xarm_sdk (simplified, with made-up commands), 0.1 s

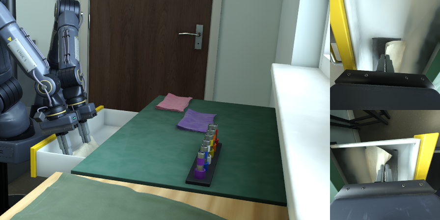R 354 -296 717, 30 0 -95, -95 0 -30, 2. L 353 -144 716, 30 0 -95, 95 0 30, 2. Base. Camera 912 -1481 1206, -20 95 -25, 97 22 6
right.set_servo_cartesian([354.0, -296.5, 717.1, -162.6, 0.0, -90.0])
right.set_gripper_position(17)
left.set_servo_cartesian([353.2, -143.7, 715.8, 162.7, 0.2, 89.8])
left.set_gripper_position(18)
base.move(0.0, 0.0, 0.0)

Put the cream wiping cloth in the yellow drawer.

right.set_servo_cartesian([344.9, -296.0, 710.3, -162.6, 0.0, -90.0])
right.set_gripper_position(41)
left.set_servo_cartesian([344.4, -144.2, 709.0, 162.8, 0.2, 89.8])
left.set_gripper_position(40)
base.move(0.1, 0.1, 0.0)
